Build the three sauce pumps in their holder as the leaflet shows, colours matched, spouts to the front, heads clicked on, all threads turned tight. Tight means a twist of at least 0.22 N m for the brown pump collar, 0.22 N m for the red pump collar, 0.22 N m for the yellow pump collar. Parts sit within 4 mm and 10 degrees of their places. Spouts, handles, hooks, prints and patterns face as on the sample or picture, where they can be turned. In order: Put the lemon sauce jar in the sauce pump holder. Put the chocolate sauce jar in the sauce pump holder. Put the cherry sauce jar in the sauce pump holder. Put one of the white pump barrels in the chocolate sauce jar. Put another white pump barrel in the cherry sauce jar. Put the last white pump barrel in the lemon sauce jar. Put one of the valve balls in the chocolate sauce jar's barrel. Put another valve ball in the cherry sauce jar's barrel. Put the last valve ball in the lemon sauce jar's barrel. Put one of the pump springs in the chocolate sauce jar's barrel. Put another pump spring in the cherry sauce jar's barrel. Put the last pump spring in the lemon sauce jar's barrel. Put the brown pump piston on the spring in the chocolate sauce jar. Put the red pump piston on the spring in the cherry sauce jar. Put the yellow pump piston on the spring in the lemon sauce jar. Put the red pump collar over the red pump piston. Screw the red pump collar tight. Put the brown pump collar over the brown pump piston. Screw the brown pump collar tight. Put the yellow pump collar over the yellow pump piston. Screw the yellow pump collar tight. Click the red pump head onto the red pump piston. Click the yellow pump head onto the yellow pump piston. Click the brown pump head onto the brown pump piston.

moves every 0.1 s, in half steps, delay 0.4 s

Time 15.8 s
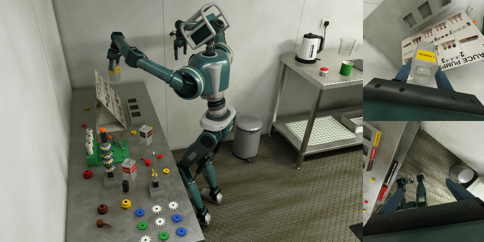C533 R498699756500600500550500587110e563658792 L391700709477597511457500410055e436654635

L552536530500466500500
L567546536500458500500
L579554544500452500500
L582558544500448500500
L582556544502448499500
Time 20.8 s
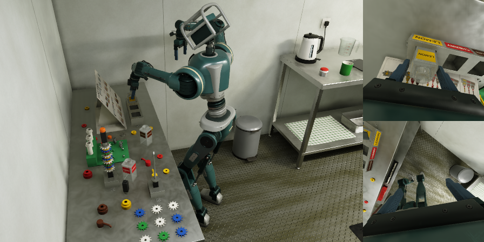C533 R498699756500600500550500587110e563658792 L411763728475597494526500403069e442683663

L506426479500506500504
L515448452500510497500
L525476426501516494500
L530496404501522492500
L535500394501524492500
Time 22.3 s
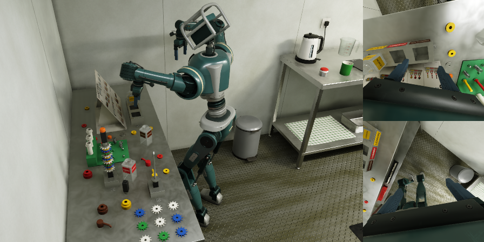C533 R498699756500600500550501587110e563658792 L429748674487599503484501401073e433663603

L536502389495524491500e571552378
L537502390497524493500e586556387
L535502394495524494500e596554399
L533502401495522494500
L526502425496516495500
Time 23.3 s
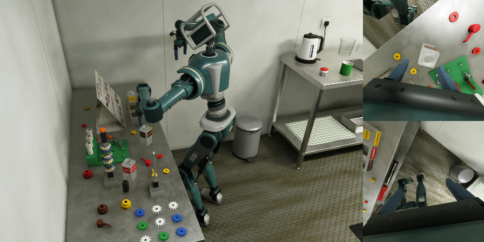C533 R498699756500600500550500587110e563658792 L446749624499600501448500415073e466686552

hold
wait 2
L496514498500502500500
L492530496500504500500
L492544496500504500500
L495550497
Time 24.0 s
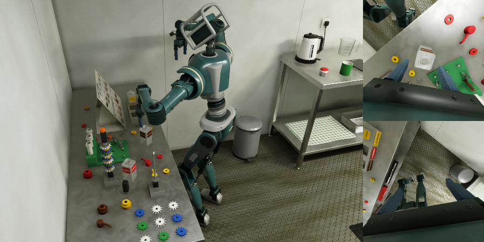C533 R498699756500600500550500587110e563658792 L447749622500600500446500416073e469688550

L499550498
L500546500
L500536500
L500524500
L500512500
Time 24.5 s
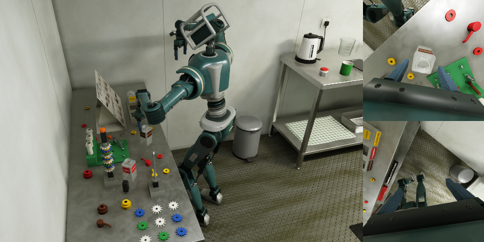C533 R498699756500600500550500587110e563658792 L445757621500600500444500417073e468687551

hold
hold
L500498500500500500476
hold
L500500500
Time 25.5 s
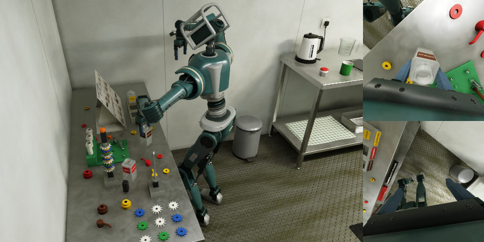C533 R498699756500600500550500587110e563658792 L445765621500600500444500417056e465687552

L498456507500502500500
L492444525500508500500
L484446547500516500500
L472458574500524500500e420474557
L466474595500532500500e403474581
L462482608500536500500e401472601
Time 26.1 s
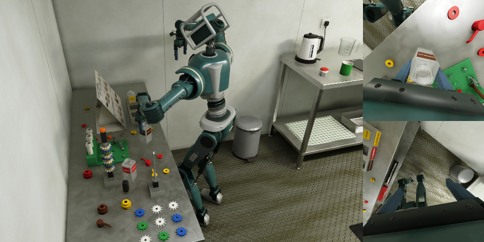C533 R498699756500600500550500587110e563658792 L445759622500600500444500417055e467687552

L461482611500538500500e414470603
L460482610501538502500e429472606
L460480610501538502500
L460480610501536502500
L462482608501536502500
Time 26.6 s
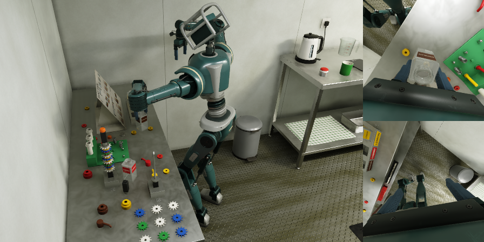C533 R498699756500600500550500587110e563658792 L436750647501600499422500437055e443679574

L466484595501532502500
L472488579500528500500
L480502552500518500500
L488516530501510502500
L494516512
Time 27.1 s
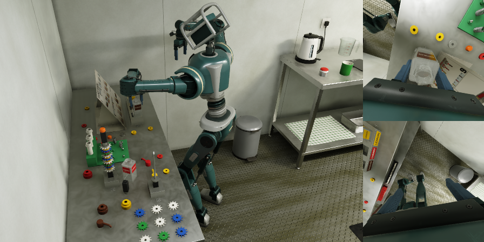C533 R498699756500600500550500587110e563658792 L427746674500600500406500466055e431675601

hold
hold
hold
hold
hold
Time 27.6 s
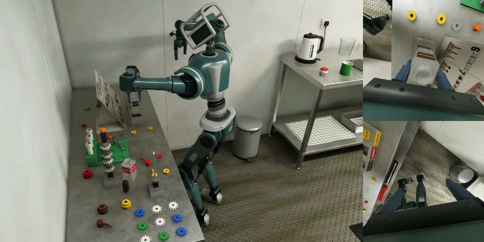C533 R498699756500600500549500587110e563658792 L424748682500600500403500474055e429676609

hold
L500510497
L502520496
L502526496
L500524500
L500532500
L500540500e499510508
L500548500
L500546500
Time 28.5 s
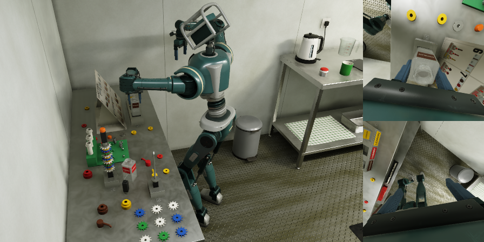C533 R498699756500600500550500587110e563658792 L424751682499600500403500474055e429678608

L500536500
L500524500
L500510500
hold
hold
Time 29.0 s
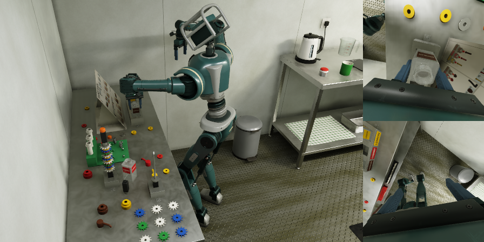C533 R498699756500600500550501587110e563659792 L424761682500600500403500474055e429682611

L500500500
hold
hold
hold
L500500500500500500515
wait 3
L500498500
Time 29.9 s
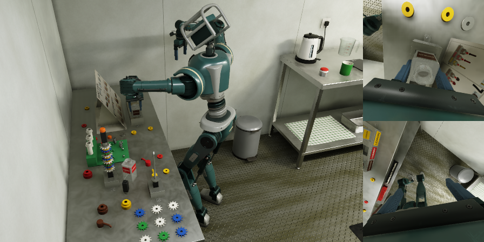C533 R498699756500600500550500587110e563659792 L424764682500600500403500474055e429683611

L500482500
L500460500
L501434494502498499500
L501420486502494499504
L502434470503482500500
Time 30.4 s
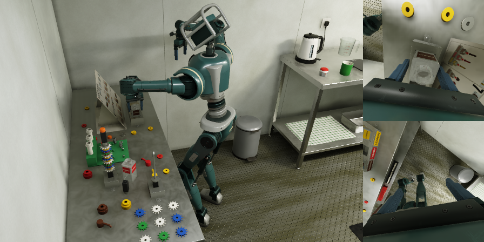C533 R498699756500600500550500587110e563659792 L424764682500600500403500474070e429683611

L503466449501470502500
L504492425503458500500
L505500408504450502500
L508502398505444503500e541500395
L507502394505440503500e551506394
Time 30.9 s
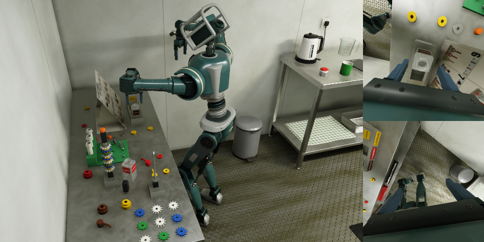C533 R498699756500600500550500587110e563659792 L424749679499600501405500469074e430677605

L507500394503440503500
L506500393503442503500
L504502391502440506500
L504502391502440506500
L506502393501440504500
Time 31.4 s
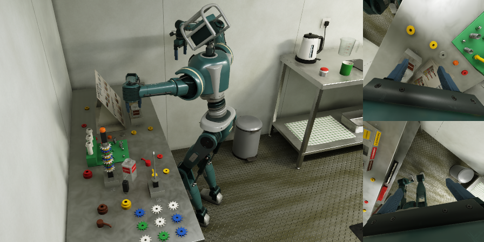C533 R498699756500600500550501587110e563659792 L426748653495600505433500426074e442678575

L504500391501440504500
L506502393499442506500
L507502388499440506500
L507502391499442506500e599536464
L507500388497440505500
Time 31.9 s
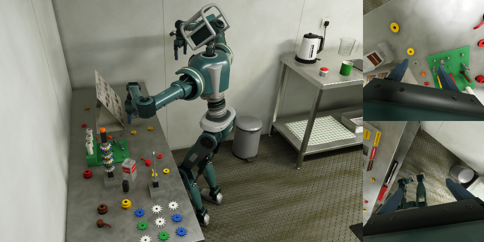C533 R498699756500600500550500587110e563659792 L427748625489599503480501402074e465686552

L506500390497440505500
L507502388497440505500
L507502388497440505500e575518491
L507500388494440505500e563520495
L507500391494442502500
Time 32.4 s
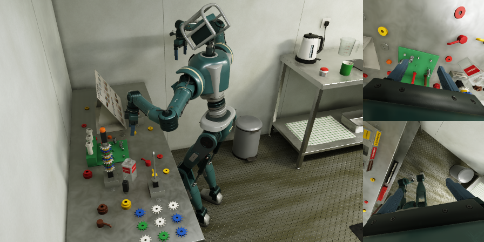C533 R498699756500600500549500587110e563658792 L429748599484599496528501404074e487693544

L507500394495444504500
L509502403495448504500
L509502418494456502500e520508502
L505500439496466501500
L503500459497478500500
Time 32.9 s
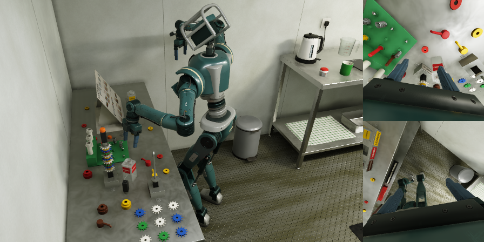C533 R498699756500600500550500587110e563659792 L431748570485598484574500432074e505698542

L502500477497488500500
L501500492498496501500
hold
hold
hold
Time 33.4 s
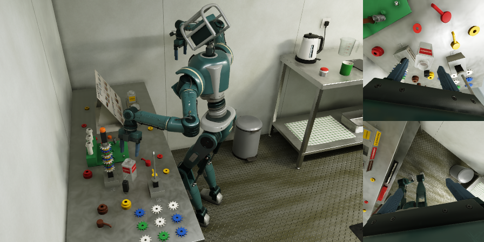C533 R498699756500600500550500587110e563659792 L432748551491597477593500463074e510699542

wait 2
L497516497
L495534494
L495546491
L496548488500502500500e498508501
L496550488e494510502
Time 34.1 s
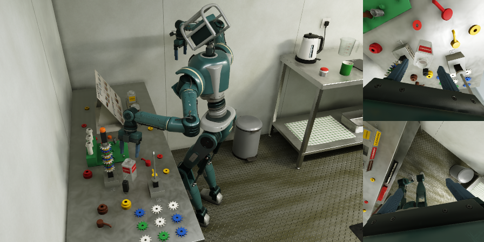C533 R498699756500600500550500587110e563659792 L432749550490597476593500464074e510699542

L496546488e494510502
L495536491e493502501
L498522494e500502500
L499510498
L500504500
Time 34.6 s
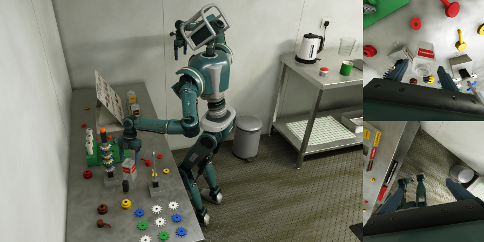C533 R498699756500600500550500587110e563659792 L431761547491597476593500464074e509700543

hold
L500500500500500500476
hold
hold
hold
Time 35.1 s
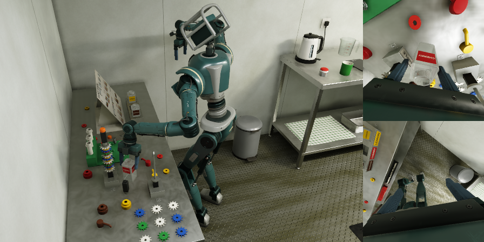C533 R498699756500600500550500587110e563659792 L431765546490597476593500464074e509700543

hold
hold
L500496500500500500492
L501478502
L501456504
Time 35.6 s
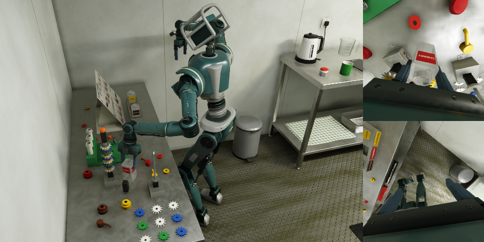C533 R498699756500600500550500587110e563659792 L430765546490597476593500463056e509700543

L500440526500502500500
L502436550500506500500e494496499
L505446579500510500500e484500500
L504456597500514500500e472500500
L504466607499516498500
L503468608502516499500
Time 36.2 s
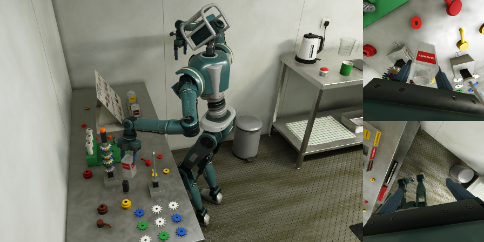C533 R498699756500600500550500587110e563659792 L431757548490597476593501463055e509699542

L502470611502516499500
L502470611500516500500e424486508
L502472611500516500500e413482514
L501474610502518499500e407476521
L502476611502518499500
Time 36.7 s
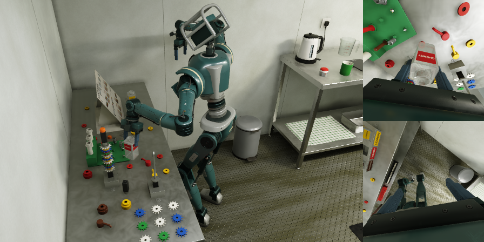C533 R498699756500600500550500587110e563659792 L432746572487597477588500452055e501697542

L501476610500518500500
L501476612500518500500
L501476612503520500500
L501478612503520500500
L502480611502520499500
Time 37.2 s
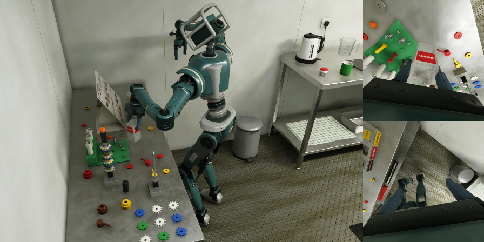C533 R498699756500600500549500587110e563659792 L432739601484597479579500439055e477691547

L501480612500520500500e416450596
L501480612500520500500e428448602
L501478612501520502500
L501480612501520502500
L501482612502520499500
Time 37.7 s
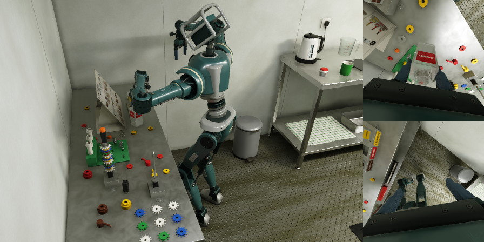C533 R498699756500600500550500587110e563659792 L433733630481597482568500426055e450679565

L501482612502520499500
L501484612500522500500
L499486614501522502500e486480607
L497488613501522502500e493486603
L495488612501522502500e500490598
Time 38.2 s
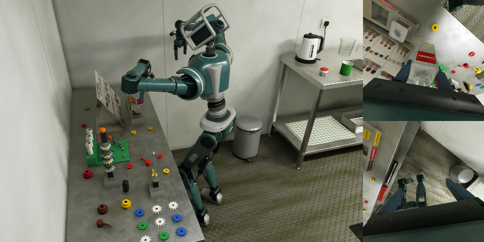C533 R498699756500600500550500587110e563659792 L433728659478597486554500416055e435668593

L493494603500522500500e505496589
L494498587503520500500
L494510559501514502500
L495518532501508502500
L497516513
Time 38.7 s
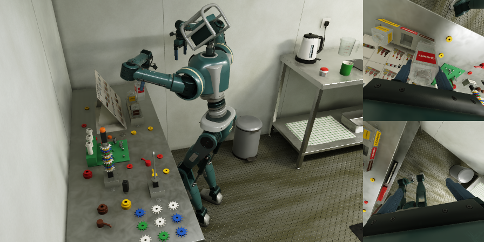C533 R498699756500600500550500587110e563659792 L433724689476597490536500407055e431664621

hold
L499500498
hold
hold
hold
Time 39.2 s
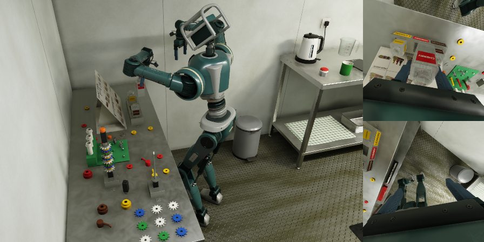C533 R498699756500600500549500587110e563659792 L432727703475597493526500403055e432666633

hold
L488514502
L477532503
L464552503
L455564505
L453568505
L454566507
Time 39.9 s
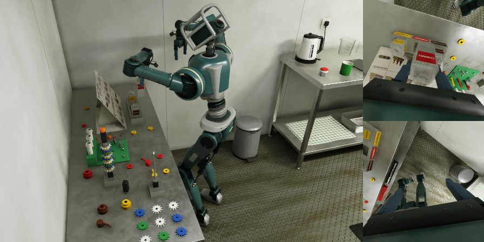C533 R498699756500600500550500587110e563659792 L431728703475597494526500403055e432666633

L465558505
L478548502
L492530499
L497518500
L500516500
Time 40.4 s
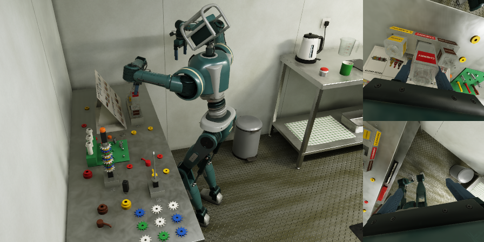C533 R498699756500600500550500587110e563659792 L420744704475597493526500403055e430675634

L500518500
hold
L502504499
hold
hold
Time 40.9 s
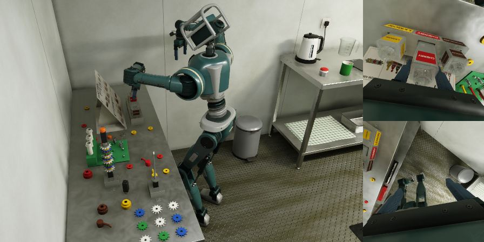C533 R498699756500600500550500587110e563659792 L417752705475597494526500403055e430680635

L500516500
L500532500
L500544500
L499544498
L500536500
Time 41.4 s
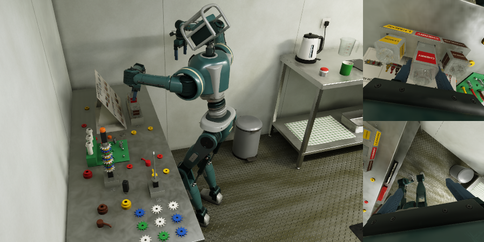C533 R498699756500600500550500587110e563659792 L417753705475597494526501403055e430681635

L500522500
L500510500
hold
hold
L502502499500500500514
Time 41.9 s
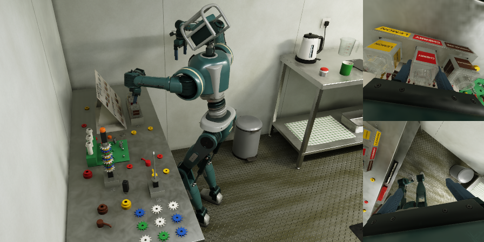C533 R498699756500600500550500587110e563659792 L417763705475597494526501403055e430686636

hold
hold
hold
L500488500
L500466500e500474497
L499434498
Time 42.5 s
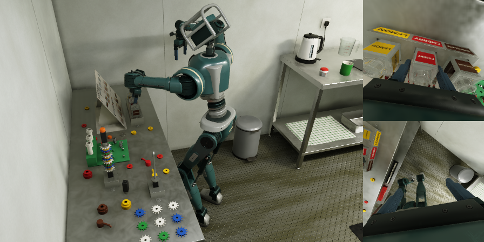C533 R498699756500600500549500587110e563659792 L417764705475597494526500403068e430687637

L498408491
L496402473499498498500
L492414442500496497500
L488444415501496494473
L484476395502494493500
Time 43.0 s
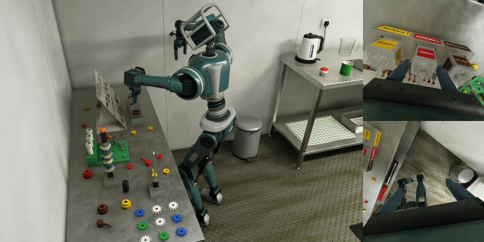C533 R498699756500600500550500587110e563659792 L417755704475597494526501403069e430680634

L485498386502494493500
L485506383501494494500
L485508386499494493500
L481508384501494492500e528506392
L479508385502494493500
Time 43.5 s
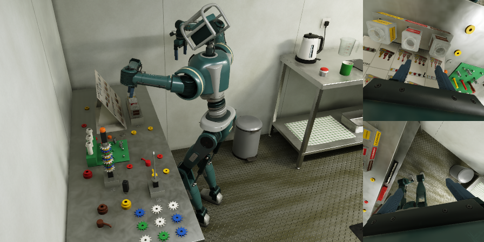C533 R498699756500600500550500587110e563659792 L415740688478597494529501404057e429674617

L475508384501494494500
L472508386501494494500
L468506387502494493500
L465504390502494493500
L460504391501494494500
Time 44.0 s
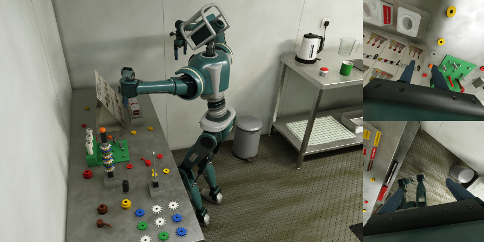C533 R498699756500600500550501587110e563659792 L410741655484599495534501406042e437677583

L456504392501494494500
L451502395501494494500
L448502395503494495500
L447502399503494495500
L443500397502494496500
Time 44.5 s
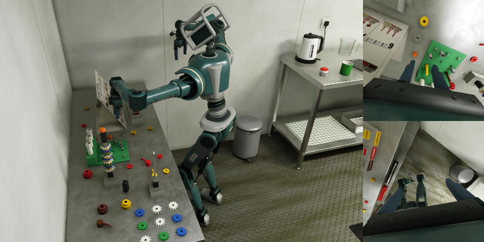C533 R498699756500600500550500587110e563659792 L401743626490599496539500408042e450682565

L442500400501496494500
L444500399501494494500e490494510
L444500402502494496500e484490518
L451498414502496496500
L462498438500498497500
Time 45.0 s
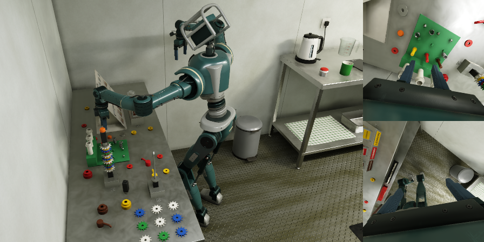C533 R498699756500600500550500587110e563659792 L387743599495600499544501410042e454683561

L477500462500498500500
L489500483
hold
hold
L501500502
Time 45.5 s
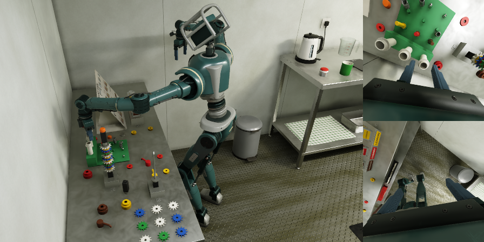C533 R498699756500600500550500587110e563659792 L376743579500600500547500412042e450682565

hold
hold
hold
L498514501
L497528503
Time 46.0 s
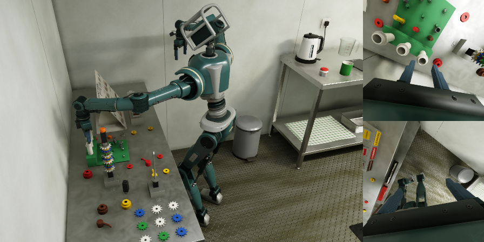C533 R498699756500600500550500587110e563659792 L374743577499600500547500412042e449682566

L495540504
L497540503
L498530501
L500520500
hold
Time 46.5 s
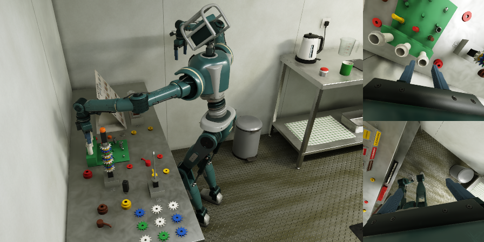C533 R498699756500600500549500587110e563659792 L374747577499600500548500412042e449682566

hold
hold
L500500500500500500478
hold
hold
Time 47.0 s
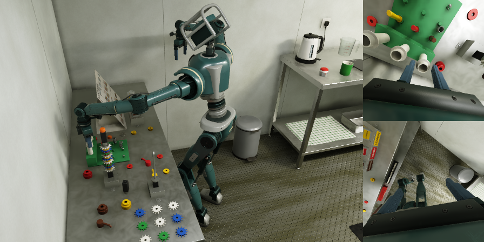C533 R498699756500600500550500587110e563659792 L374753578499600500548500412042e448684567

hold
hold
hold
L500488500500500500495
L500468500
